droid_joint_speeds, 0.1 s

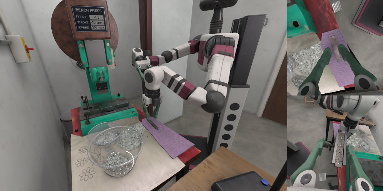R joints 74 -15 26 -115 94 -88, 412 221 200, -49 70 -52, 82 57 -1, 60. L joints 8 50 121 61 -110 -22, 377 379 46, 6 -9 -99, -79 -61 0, 22. Torso joints 656. Camera 291 914 393, 20 -89 -40, -98 -21 -4

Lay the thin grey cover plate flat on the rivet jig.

[-0.01, 0.00, 0.01, 0.00, 0.00, 0.00, 0.53, -0.05, -0.19, -0.14, -0.25, 0.03, -0.21, 0.81, 0.000]
